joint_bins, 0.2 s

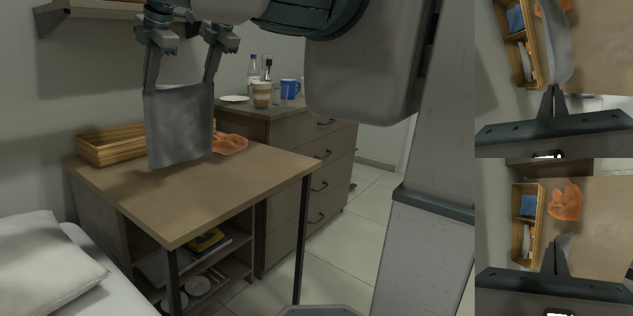R joints 91 23 -82 121 -110 99 4, 576 -39 1045, 42 0 -91, -91 0 -42, 3. L joints 103 42 -96 128 74 -85 -2, 575 173 1047, 42 0 -91, -91 0 -42, 5. Torso joints 714. Base. Camera -176 597 1160, 65 -67 -37, -72 -70 -1

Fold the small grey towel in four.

128 128 128 128 128 128 128 9 128 128 128 128 128 128 128 11 128 128 128 128
